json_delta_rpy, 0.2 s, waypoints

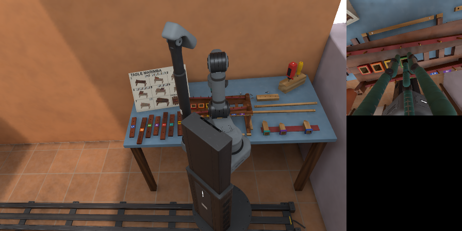R 286 292 197, 0 0 -100, 97 -25 0, 26. Base. Camera -547 -501 1329, 36 58 -73, 75 -64 -15

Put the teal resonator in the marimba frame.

{"arm": {"position": {"x": 19.3, "y": -18.9, "z": 31.0}, "rotation": {"roll": 2.3, "pitch": 2.2, "yaw": 1.0}}, "base": {"forward": -0.2, "left": 0.2, "turn_left": 0.0}}
